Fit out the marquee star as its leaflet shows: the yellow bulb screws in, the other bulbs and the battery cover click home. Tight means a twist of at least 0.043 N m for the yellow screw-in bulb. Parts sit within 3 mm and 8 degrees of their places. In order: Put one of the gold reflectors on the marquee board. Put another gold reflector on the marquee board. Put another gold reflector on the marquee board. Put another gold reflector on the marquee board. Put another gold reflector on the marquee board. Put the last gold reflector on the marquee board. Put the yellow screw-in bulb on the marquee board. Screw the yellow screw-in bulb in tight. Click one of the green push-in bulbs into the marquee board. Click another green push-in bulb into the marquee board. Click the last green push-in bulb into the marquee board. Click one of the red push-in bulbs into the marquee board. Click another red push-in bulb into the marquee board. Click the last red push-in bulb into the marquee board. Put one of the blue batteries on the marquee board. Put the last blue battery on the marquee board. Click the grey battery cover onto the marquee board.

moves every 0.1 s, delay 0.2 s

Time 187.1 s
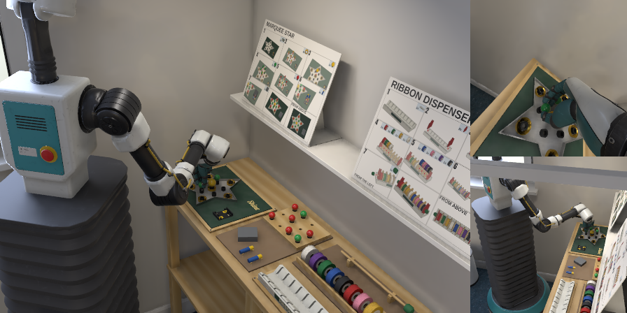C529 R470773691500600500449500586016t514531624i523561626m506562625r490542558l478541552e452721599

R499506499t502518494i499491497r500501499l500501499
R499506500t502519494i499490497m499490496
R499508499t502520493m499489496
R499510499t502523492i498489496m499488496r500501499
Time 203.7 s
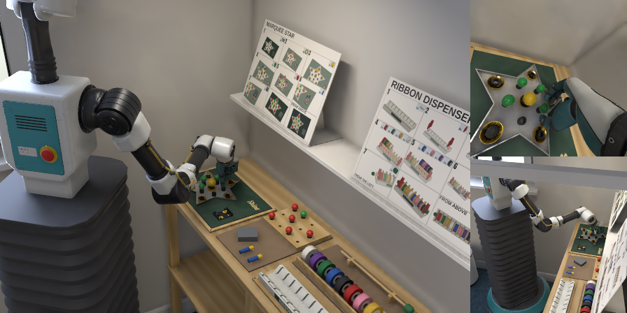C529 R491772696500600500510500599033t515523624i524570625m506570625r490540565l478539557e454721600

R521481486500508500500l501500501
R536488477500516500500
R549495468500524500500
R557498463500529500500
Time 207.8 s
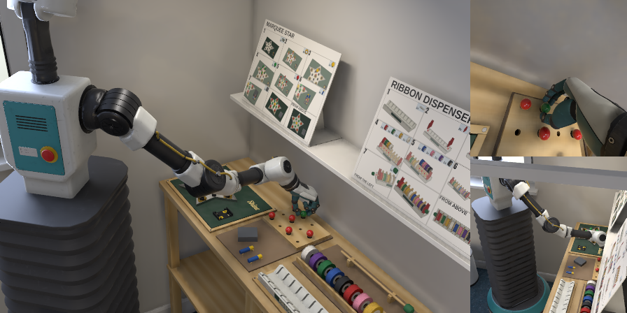C529 R562776651500600500598500521022t515528625i524565626m506565626r490540566l479539559e479707594

Rt501512495i499499498m500496497
Rt501511497i499496499m500494498r500500497l501500497
Ri499494499r500500497
Rt500509498r500500497l501501498
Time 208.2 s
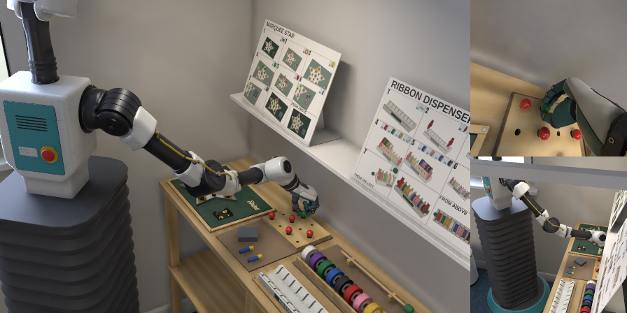C529 R562776651500600500598500521015t515533624i524562625m506563625r490540564l479539558e479707594

Ri499495499r500500497l500500498
hold
Rt501511497i499496499r500501497l500500498
hold
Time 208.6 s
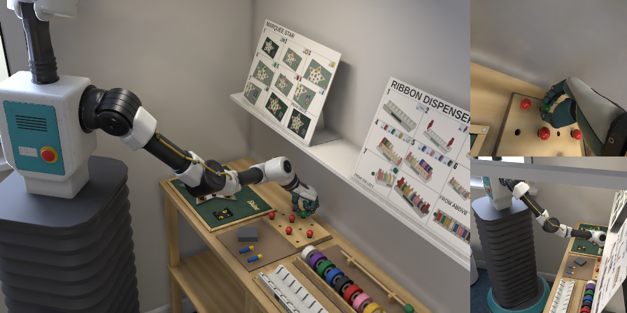C529 R562776651500600500598500521015t515532625i524561625m507562625r490540560l479540555e479707594

hold
R499498499r500501498l500501498
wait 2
R499496499t500510497r499501499l500501499
R499493499
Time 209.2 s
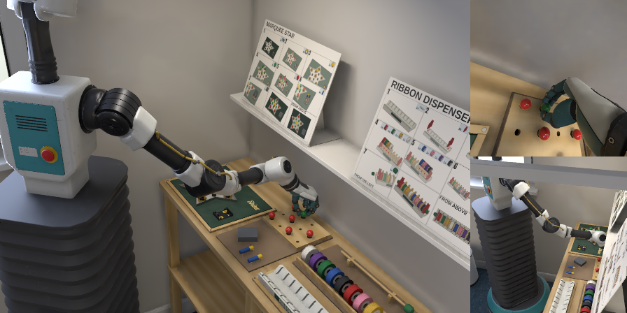C529 R562776651500600500598500522015t515532625i524561626m507562625r490542557l478541551e479707594

R499489500
R498487500
R498484499
R497481499
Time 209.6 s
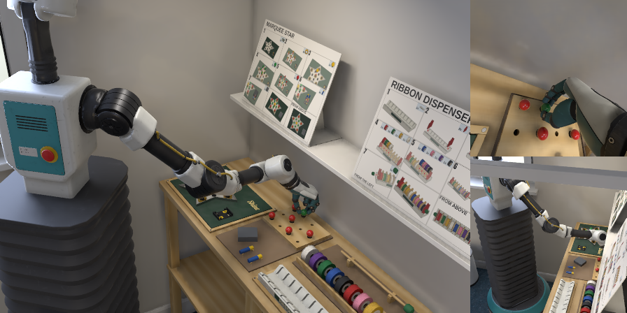C529 R562774651500600500598500521015t515532624i524561626m507562625r490542556l478542551e479707592

R490478503
R479478508
R461484517
R444492524
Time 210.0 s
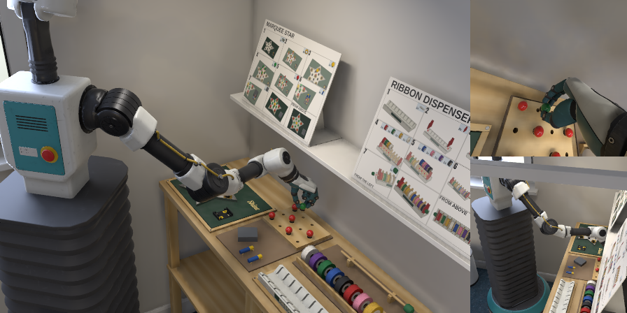C529 R560767652500600500598500521015t515532624i524561626m507562625r490542556l478542551e480707588

R433498528
R431498530
R431499530
R431499530
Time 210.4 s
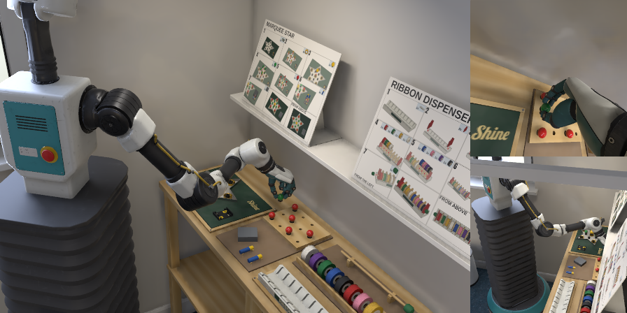C529 R538764661500600500598500522015t515532624i524561626m507562626r490542556l478542551e473714586

R431499529
R432498529
R433498529500500500500
R435499528
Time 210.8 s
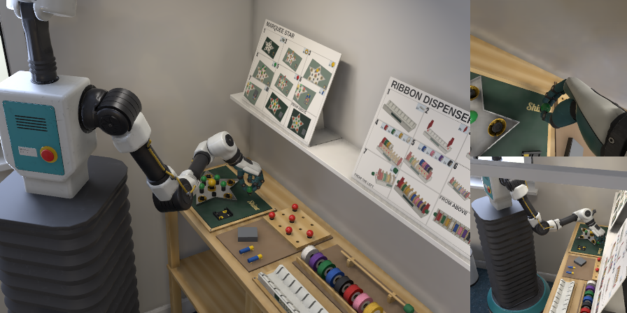C529 R511764673500600500598500522015t515532624i524561626m507562625r490542556l478542551e455722593

R443500525
R455502519
R471506511
R485510505
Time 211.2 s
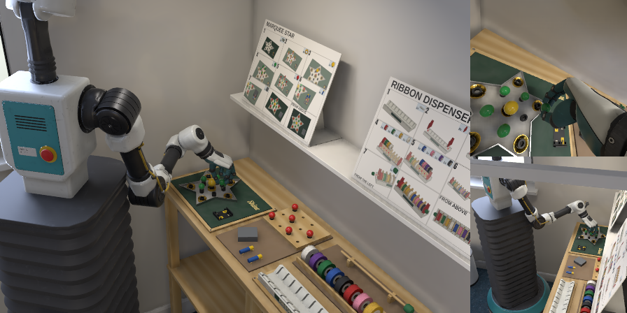C529 R487764684500600500598500522015t515532624i524561626m507562625r490542556l478542551e435724603

R495509501
R498506500
R499502500
R499501500
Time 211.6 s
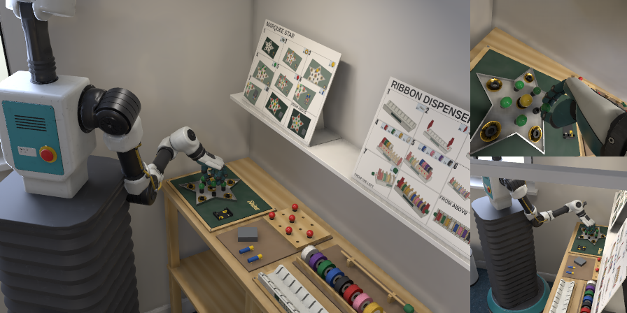C529 R482768686500600500598500522015t515532624i524561626m507562625r490542556l478542551e429724605

hold
Ri500497499m499493497r500501500
hold
hold
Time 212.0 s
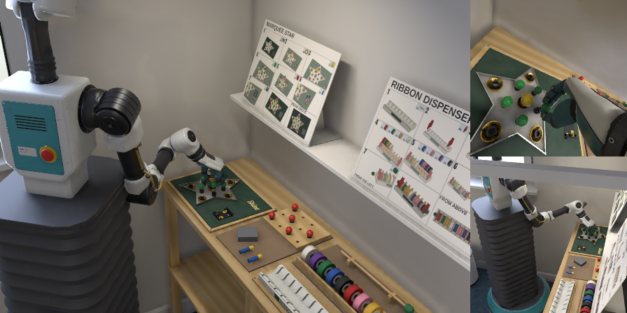C529 R482769686500600500598500522015t515532624i524561626m507562625r490542556l478542551e429724605

R499501500
R499504500
R499506500
R499506500
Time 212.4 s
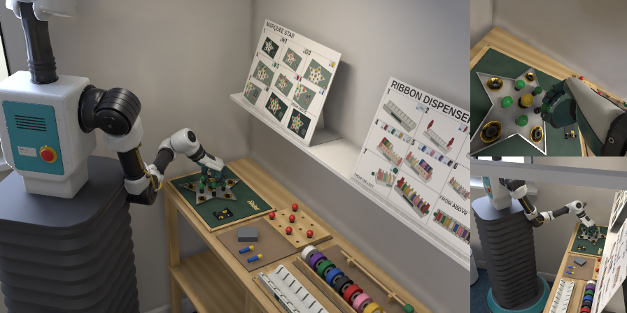C529 R482770686500600500598500522015t515532624i524561625m506562625r490543556l478542551e429724605

R499506500
R499504500
R499502499
hold
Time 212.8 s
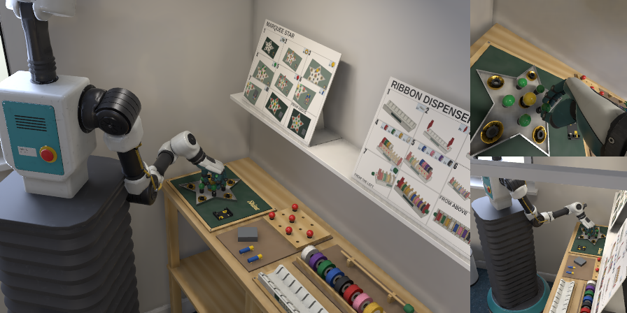C529 R482773687500600500598500522015t515532624i524561625m506562625r490543556l478542551e429724605

hold
hold
R499500499t501517495i499494498m500490496l501500501
R499503499t502525490i498489496m500486493
R499505499t502526489
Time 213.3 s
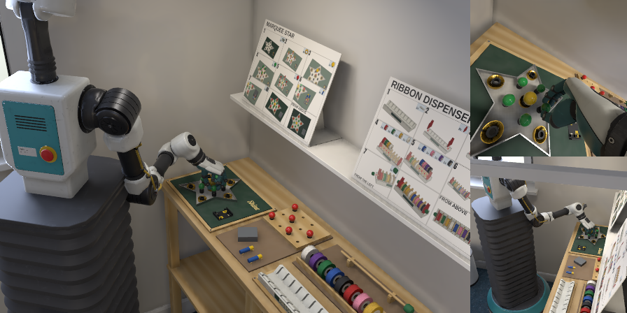C529 R482773686500600500598500522015t515532624i524561625m506562625r490543556l478542551e429724605

R499506500t502526489i498489496m499485493
R499508500
R499510499
R499510499
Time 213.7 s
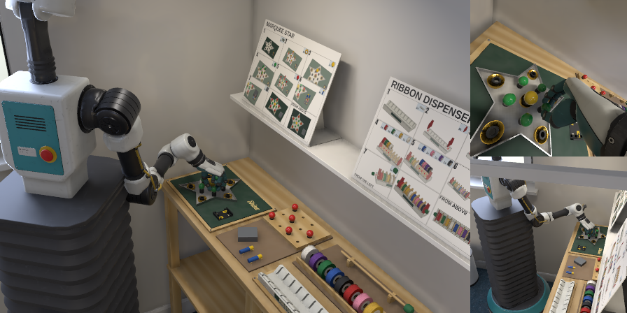C529 R482775687500600500598500522013t515533624i524560625m506562625r490543556l478542551e429724605

hold
R499505499t503527490i497488496m500487495l500500499
R499502498
R499498499
R499495499
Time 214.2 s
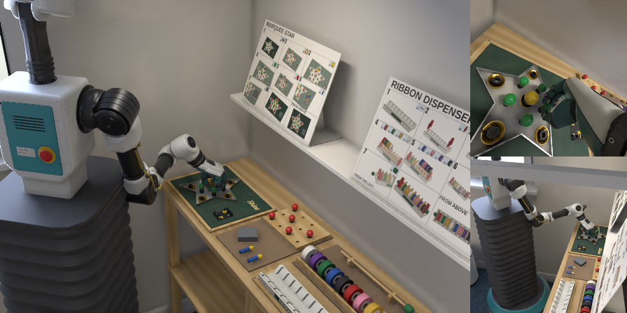C529 R482775687500600501598499522013t515533624i524560625m506562625r490543556l478542551e429724605

hold
hold
hold
Rt501514496i499494498m500493497
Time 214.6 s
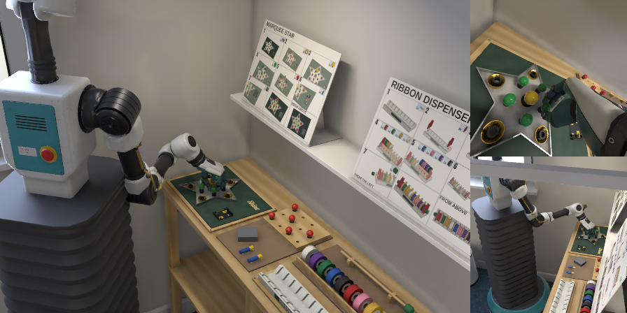C529 R482774687500600500598500522013t515534624i524560625m506562625r490543556l478542551e429724605

R499495499t500499500i500499500m500499500
Rt500498500i500502500m500502500
R499496499t500496500i500504500m500504500
Rt500490500i500510500m500510500r500499502l500499501
Rm500507500r500500504l501498505
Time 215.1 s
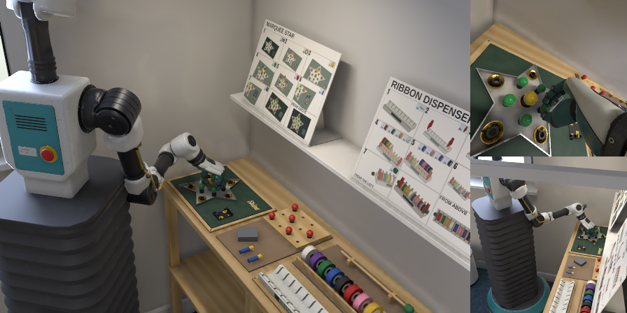C529 R482774687500600500598500522015t515532625i524561625m506563626r490543556l478542551e429724605

Rt500494500r500499505l500499504
Rt500499500r500499503l501498504
Rr500497504l500499504
Rr500498504l501499504
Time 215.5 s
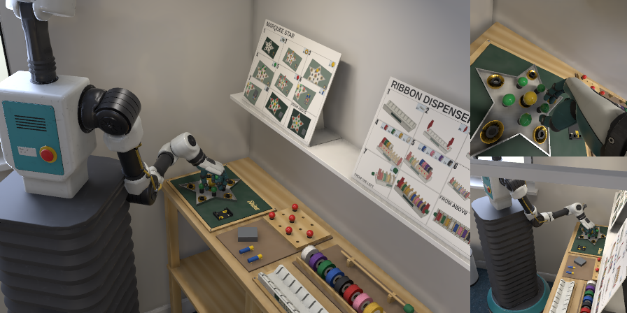C529 R482774686500600500598500522033t515523625i524570625m506571626r490543560l478540554e429724605

R499497499l500501503
R499495499r500500502l501500502
R499491499
R499486500r500500501
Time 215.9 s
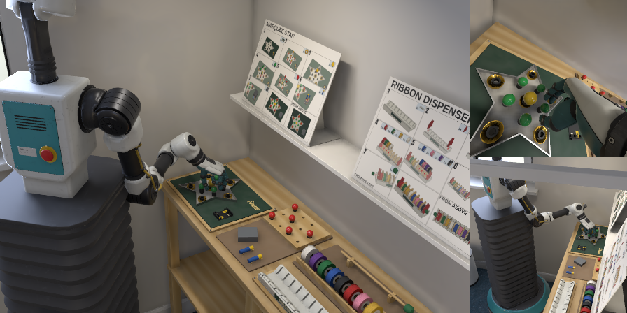C529 R482773686500600500598500522033t515523625i524571625m506571626r490540565l479539559e429724605

R502482497
R509478493
R522482482
R537489472500498500500
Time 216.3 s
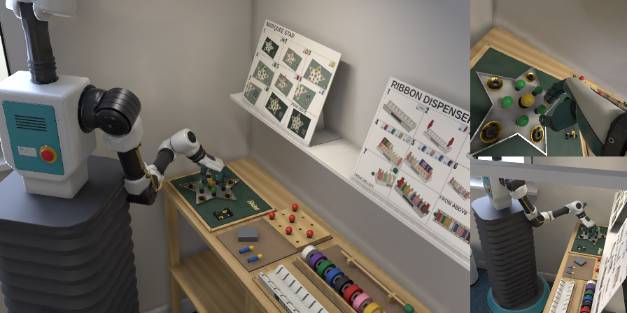C529 R482769686500600500598500522033t515523625i524571625m506571626r490540566l479539560e429724605

R548496464500497500500
R554498460500497500500
R555498459500497500500
R555498459500497499500
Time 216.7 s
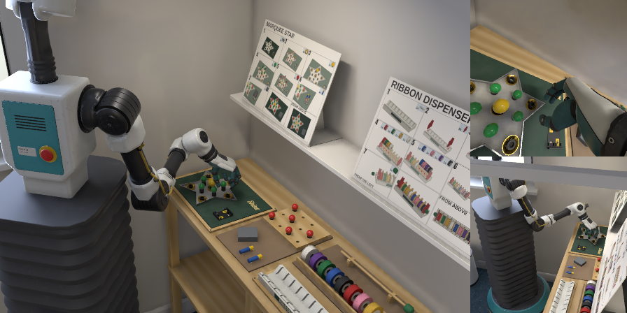C529 R496765677500600500597500524033t515523625i524571625m506571626r490540566l479539560e441726596

R553497461500497499500
R551497462500497500500
R545500466500497500500
R536504472
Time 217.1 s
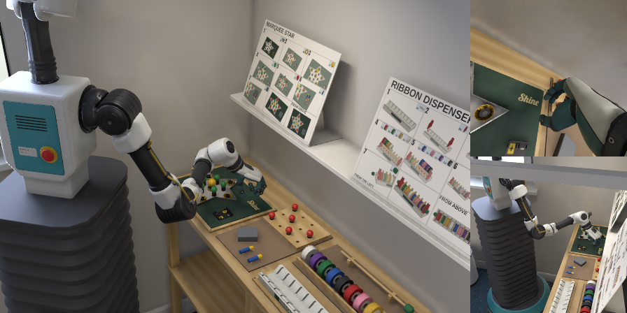C529 R518765660500600500596500528033t515523625i524571625m506571626r490540566l479539560e461721579

R524509482500499500500
R512512491
R503511498500499499500
R499507500
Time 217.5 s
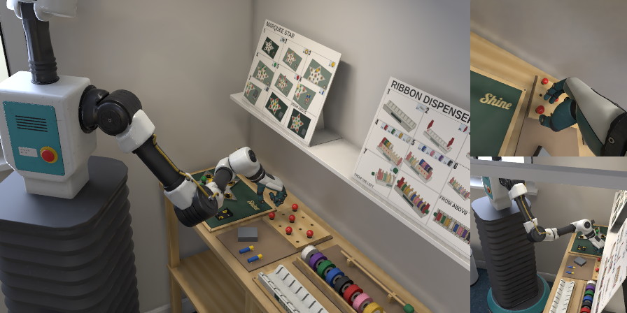C529 R533767649500600500595500530033t515523625i524571625m506571626r490540566l479539560e474713568

R499503500
hold
hold
hold
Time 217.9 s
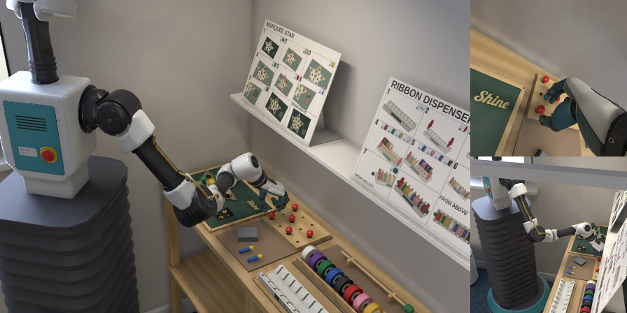C529 R534770648500600500595500531033t515523625i524571625m506571626r490540566l479539560e473714568

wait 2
R499499501
hold
R499499501
hold
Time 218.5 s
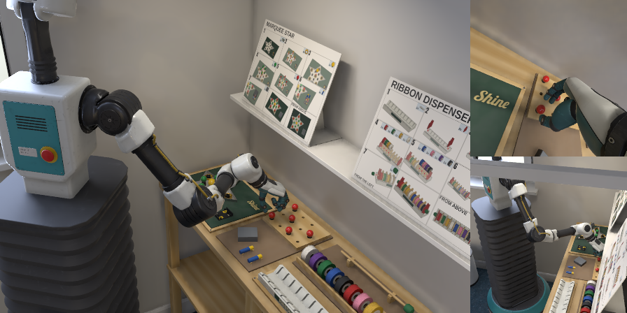C529 R534771649500600500595500531033t515523625i524571625m506571626r490540566l479539560e473714568

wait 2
R499502500
R499506500
R499508500499500501500
R499508501
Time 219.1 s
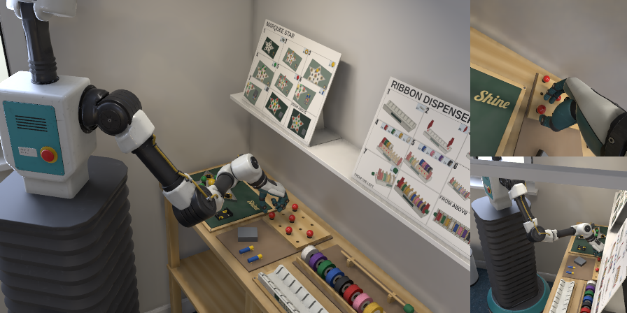C529 R534772649500600500595500531033t515523625i524571625m506571626r490540566l479539560e473714569

R499507501500500500500
R499506500
R499503500
hold
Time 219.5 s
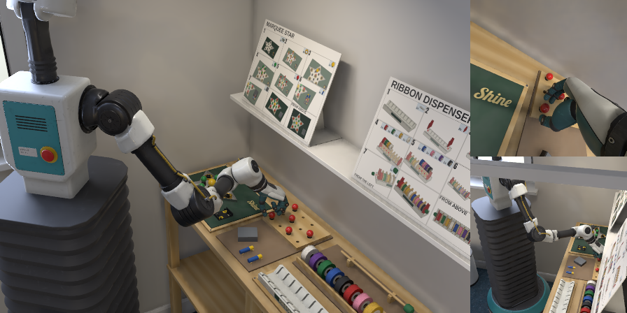C529 R534775649500600500595500531033t515523625i524571625m506571626r490540566l479539560e471716570

hold
Rt500507500i500494500m500494500
Rt500513500i500488500m500488500
Ri500488500m500487500
Rt500505499i500498499m500498499
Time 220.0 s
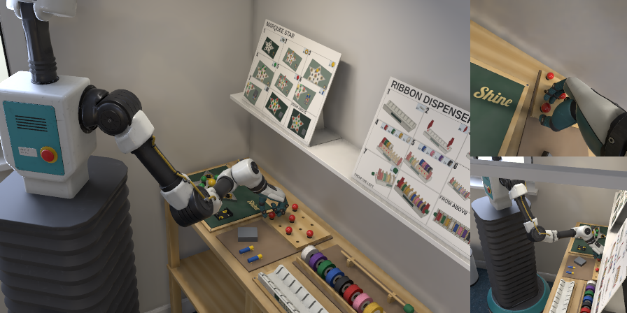C529 R534776649500600500595500531030t515524625i524570625m506570626r490540566l479539560e471716571

Rt501508497i499499499m500498498r500501498l500501498
Rt501510496m500498497r500500497l501500497
Rt501510497i499495499m500494498l501500497
Rr500500497l501500497
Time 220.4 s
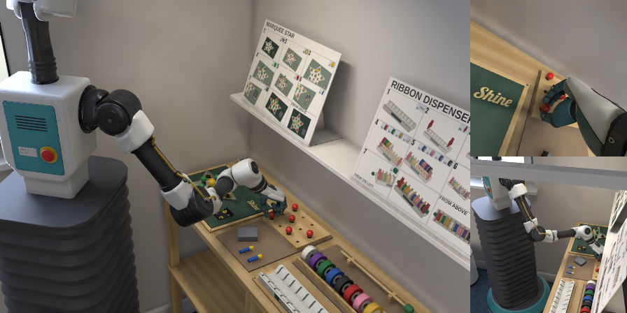C529 R534776649500600500595500531017t515532625i524563625m506564626r490540565l479539559e471716571

Rt500508498i499494498m500493498r500500497
Rl500500498
Rr500500497l500500498
hold
